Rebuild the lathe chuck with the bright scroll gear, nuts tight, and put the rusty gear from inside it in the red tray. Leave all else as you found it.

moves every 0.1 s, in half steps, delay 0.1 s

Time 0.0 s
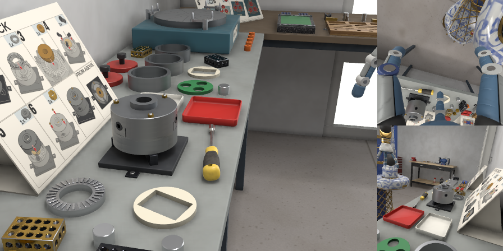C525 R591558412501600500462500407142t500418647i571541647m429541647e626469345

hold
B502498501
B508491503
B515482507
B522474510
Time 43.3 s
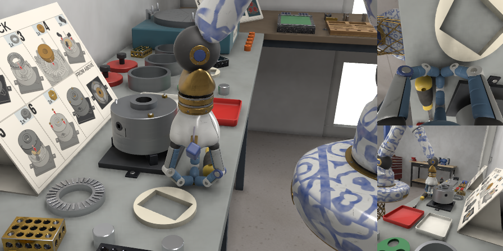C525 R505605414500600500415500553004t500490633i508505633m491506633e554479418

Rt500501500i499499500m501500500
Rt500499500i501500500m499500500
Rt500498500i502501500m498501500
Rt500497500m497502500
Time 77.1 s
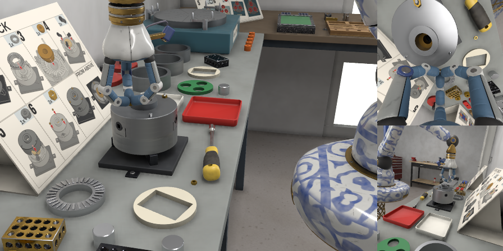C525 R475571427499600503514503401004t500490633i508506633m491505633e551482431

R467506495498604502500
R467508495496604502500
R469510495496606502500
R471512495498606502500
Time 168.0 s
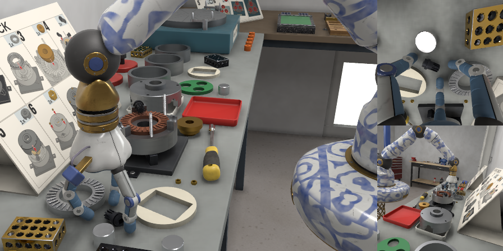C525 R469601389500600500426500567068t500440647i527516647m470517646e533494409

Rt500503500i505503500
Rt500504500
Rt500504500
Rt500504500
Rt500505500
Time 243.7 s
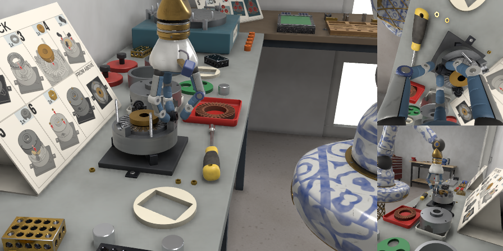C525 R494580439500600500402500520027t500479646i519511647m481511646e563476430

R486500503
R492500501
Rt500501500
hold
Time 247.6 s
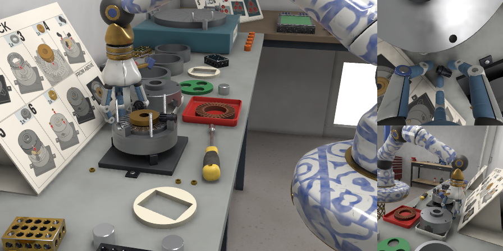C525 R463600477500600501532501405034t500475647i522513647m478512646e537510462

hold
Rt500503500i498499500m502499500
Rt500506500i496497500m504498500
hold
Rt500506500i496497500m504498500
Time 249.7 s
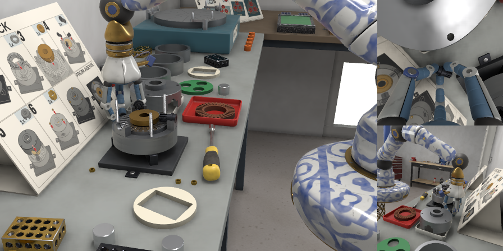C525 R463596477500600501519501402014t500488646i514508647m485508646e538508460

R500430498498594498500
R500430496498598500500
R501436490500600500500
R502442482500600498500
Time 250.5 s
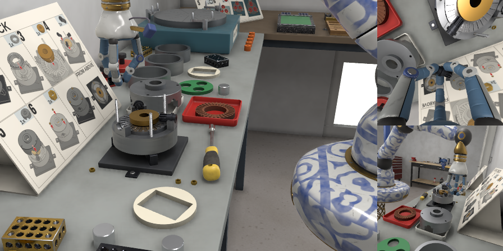C525 R464572469500600500406500466014t500488646i514508647m485508646e540496447

R508474443498600498500e508474459
R510480437498600498500
R509482433498600500500
R509482431500600500500
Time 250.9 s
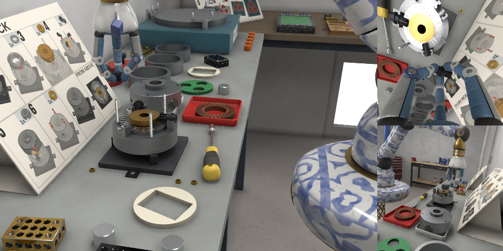C525 R466567456500600500409500541014t500488646i514508647m485508646e542490439

R509486431500598498500
R510490435498600498500
R508494443498600500500
R509500449500600500500
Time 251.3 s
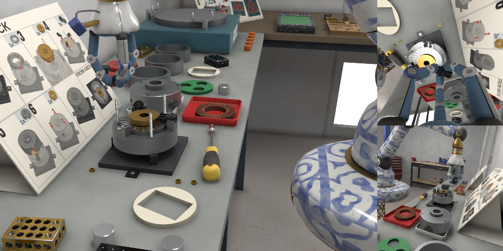C525 R468564441500600499463501593014t500488646i514508647m485508646e545486428

R508514455500600500500
R506524461498598500500
R505538471498596500500
R502548482500590500500
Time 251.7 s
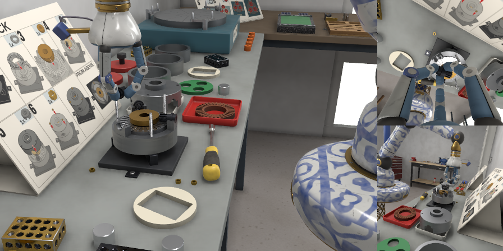C525 R469570431500600499546501589014t500488646i514508647m485508646e546484419

R501544492500556500500
R502532498
R502516500
R500504500
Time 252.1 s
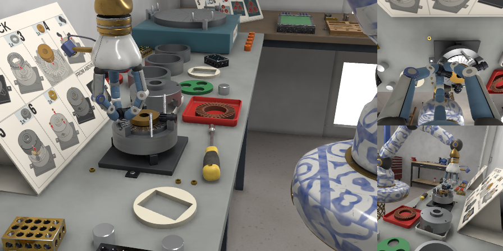C525 R469577430500600500566501575014t500488646i514508647m485508646e544485418

R500500502500500500500
hold
R500500500
R500504500
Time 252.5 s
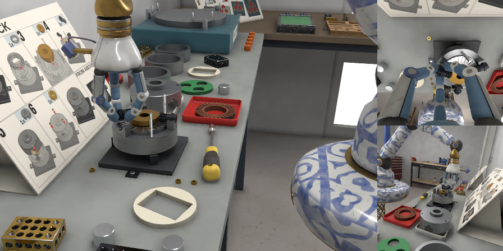C525 R469577430500600500566501575014t500488646i514508647m485508646e544485418

R500510500
R500512500t500509496i484493492m515493493
R500512500
hold
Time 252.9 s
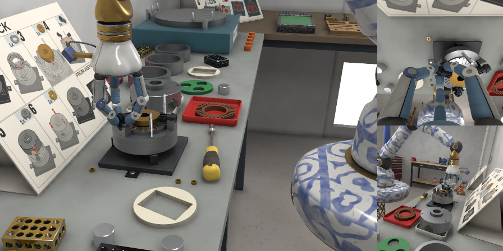C525 R469579430500600500566501575014t500488646i514508647m485508646e543486418

hold
R500500500500502498500t500507496i488495494m512495494
Rt500502499i496498498m504498498
R500500500500500500500t500499500i501500500m499500500
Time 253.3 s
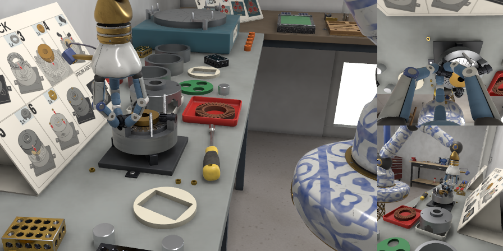C525 R469580430500600499567500574014t500488646i514508647m485508647e543486418

Rt500499500i501501500m499501500
Rt500498500i501501500m499501500
Rt500498500i502501500m498501500
Rt500493500i505503500m495503500
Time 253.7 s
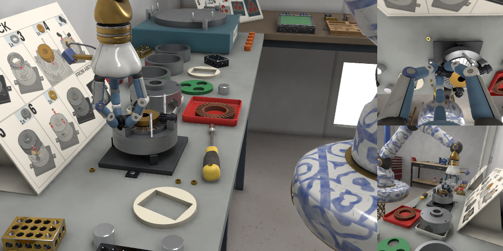C525 R469580430500600500567500575019t500486647i516509647m483509647e543486418

Rt500493500i505503500m495503500
Rm496503500
Ri501501500m499501500
R502500500i499500500m502499500
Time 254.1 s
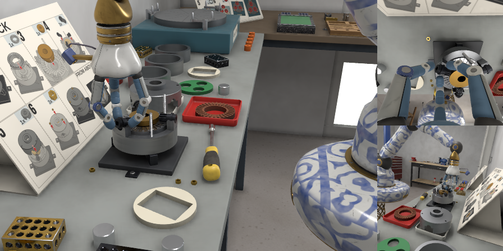C525 R469580430500600500567500575031t500479647i520512647m478512647e542486418

R505500506
R507500509i499499500m502499500
R509500511
R509498511
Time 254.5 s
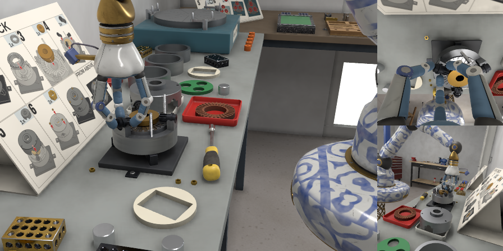C525 R471580432500600499567500575029t500478647i519511647m480511647e543486418

R507498507
hold
hold
R498492496
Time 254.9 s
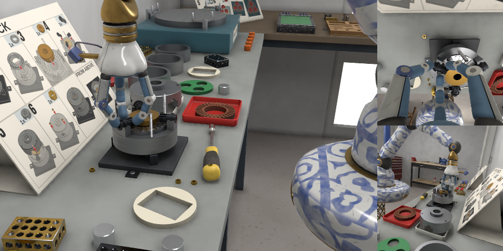C525 R471580433500600499567500575029t500477647i519511647m481511647e544485419

R495484494
R495474494
R498468498t500498500i502502500m498502500
R500468504500496500500t500492500i507504500m493504500
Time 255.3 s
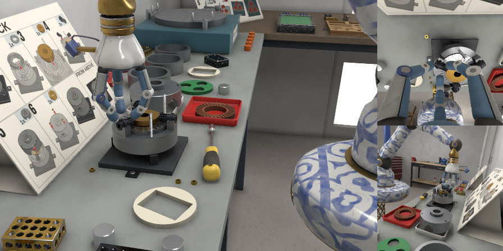C525 R471576432500600500567500575028t500478647i519511647m481511647e545485418

R503472510500492500500t500486500i512507500m489507500
R502476520500490500500t500483500i515508500m486508500
R503480532500488500500t500483500i516509500m484509500
R504486540502486500500t500483500i516509500m484509500
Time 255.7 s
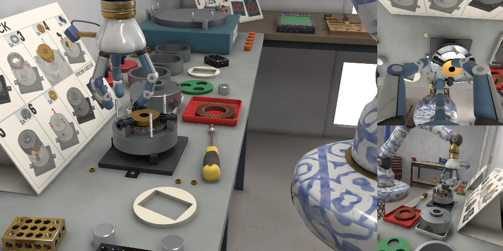C525 R471570435500600500562500579059t500462647i532518647m468518647e547483419

R506490542502482500500t500483500i516510500m483510500
R506494544500482500500t500482500i516510500m484510500
R506496544500484500500t500482500i516509500m484509500
R504498544500486500500t500485500i516509500m484509500
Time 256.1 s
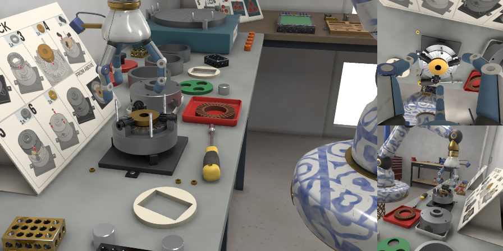C525 R473568445500600500551500586104t500439647i552530647m448530647e547483423

R504500544500486500500t500482499i516509499m484509499
R507500546500486500500i512507499m488507499
R506500544502486500500
R506500544502488500500
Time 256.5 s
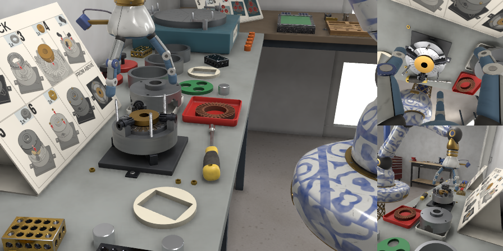C525 R474568454500600500542500591142t500419646i570541646m430541646e547484427

R506500544500488500500
R506500544500486500500
R507500546500488500500
R507500546500488500500
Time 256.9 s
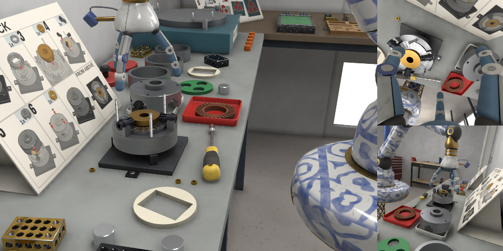C525 R475568464500600500532500595142t500418646i571541646m429541646e546485431

R506500544502486500500
R504498544502486500500
R504500544500488500500
R506500544500488500500
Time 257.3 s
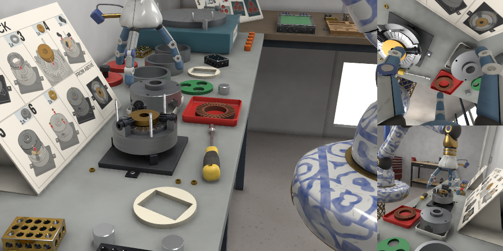C525 R476568474500600500522500598142t500418646i571541646m429541646e545487436

R506500544500488500500
R506500544500486500500e501510528
R507500546502486500500
R506502544502486500500
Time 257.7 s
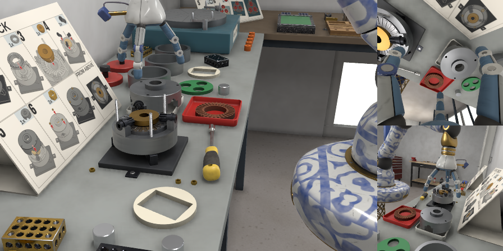C525 R478568484500600500512500599142t500418646i571541646m429541646e545489441

R504506542500486500500
R504510544500484502500
R506512542500482502500
R506518538502482500500
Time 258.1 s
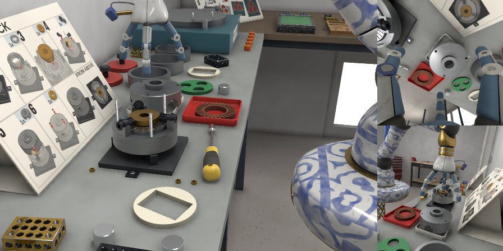C525 R479569493500600500500500600142t500418646i571541646m429541646e544492447

R505526534502484500500
R503528526500486500500
R502528516500488500500
R503528510500490500500
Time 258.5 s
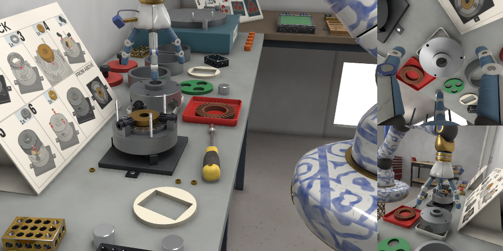C525 R480575500500600500488500599142t500418646i571541646m429541646e543496452

R502522504500492500500
R500518502500494500500
R500512500500496500500
R500506500
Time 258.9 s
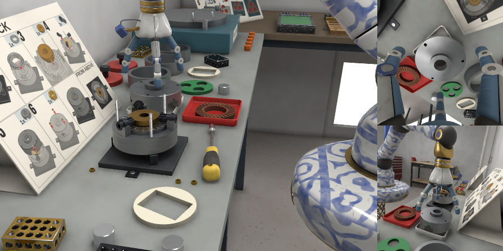C525 R480580501501600500482501598142t500418646i571541646m429541646e542498453

hold
hold
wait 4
R502522502502500502500
R502544502
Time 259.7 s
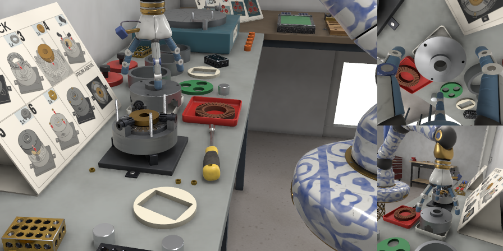C525 R480580501500600500482500598142t500418646i571541646m429541646e542498453

R502552502
R500550500
R500540500
R502528500
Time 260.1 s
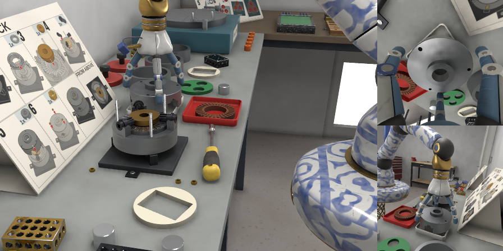C525 R480591501500600500482500598142t500418646i571541646m429541646e540500454

R502514500
hold
hold
Rt500504500i497498500m503498500
Rt500507500i495497500m505497500
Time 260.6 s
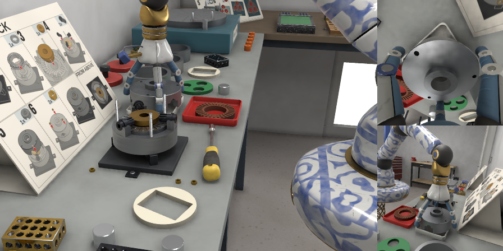C525 R480595501500600501482499598142t500421646i569540647m431540647e539502455

hold
Rt500504500i496498500m504498500
Rt500503500i496497500m504497500
Ri496497500m504497500
Rt500503500i496498500m504498500
Ri501501500m500501500
Rt500504502i492496502m508496502
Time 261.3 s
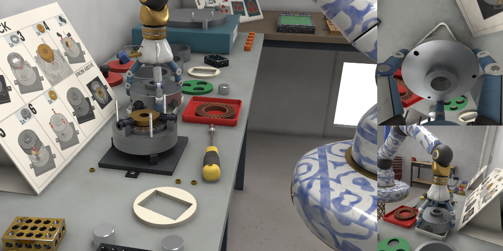C525 R480595501500600500482499598130t500428646i564537646m436537646e539502455

Rt500516503i475486503m525486503
Rt500528502i460477499m540477499
Rt500532501i456475497m544474497
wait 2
R500488500i457475497
R500478500
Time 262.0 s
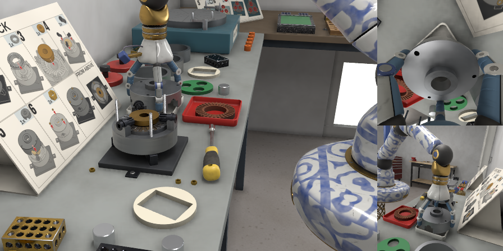C525 R480595501500600501482499598125t500430647i561536647m439536647e539501455

R500468500
R500458500500498500500
R500444500500494500500
R500424498500492502500
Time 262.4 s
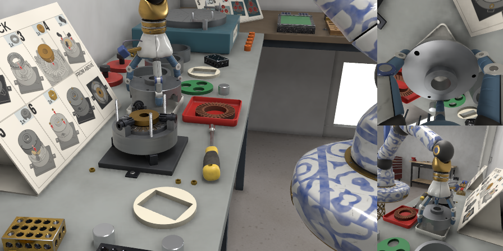C525 R480590501500600500480500598125t500430647i561536647m439535647e540500454

R501418492500490502500
R503424486500488500500
R502436476500486498500
R501438468500486500500
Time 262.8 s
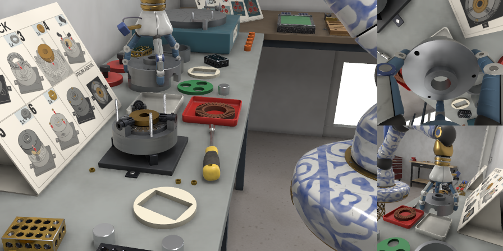C525 R480576499500600500472500596125t500430647i561536647m438535647e543496452

R500446458500486500500
R501454452500486500500
R503464445500488500500
R502470443500488500500
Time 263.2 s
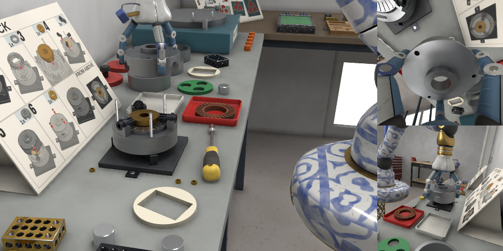C525 R480568490500600500462499592125t500430647i561536647m439535647e546491447

R500474442500488500500
R500478442500488500500
R502478440500490500500
R502478441498490500500
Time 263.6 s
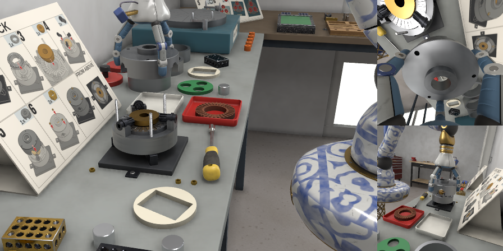C525 R480566477500600501453499588125t500430647i561536647m439535647e550486441

R502476441498488500500
R502476441500488500500
R502478441500490500500
R502478441498490500500
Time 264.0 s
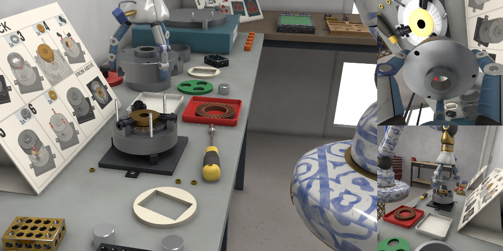C525 R480563464499600501446499584125t500430647i561536647m439535647e553482435

R502478441498488500500
R502480440500486500500
R500486440500486500500
R502492443500486500500
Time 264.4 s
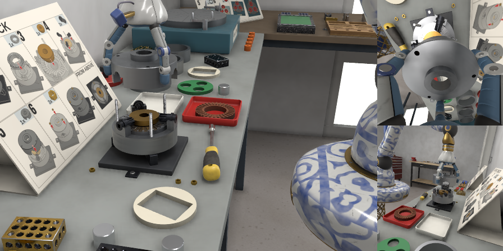C525 R480562451499600501438499578125t500430647i561536647m439535647e555479430

R501504454500486500500
R503512466500490500500
R502512484498494500500
R502504496
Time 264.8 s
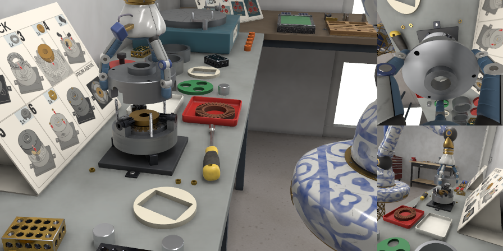C525 R480566442500600501431499573125t500430647i561535647m439535647e556479427

R502494502500500500500
hold
hold
hold
hold
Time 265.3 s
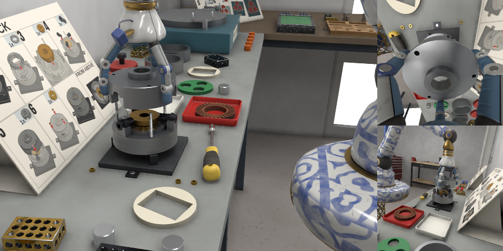C525 R480568442500600500431500572125t500430647i561535647m439535647e555479427

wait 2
R504496498
R504504498500500502500
R504504498
R504500500
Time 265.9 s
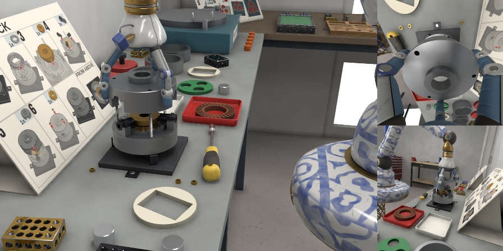C525 R480570442499600500431499572125t500430647i561535647m439535647e555479428

hold
hold
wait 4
R504484500
hold
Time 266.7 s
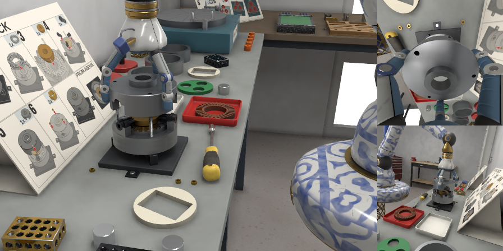C525 R480571442499600500431499572125t500430647i561536647m439535647e555479428

hold
hold
R502496500
R502504500
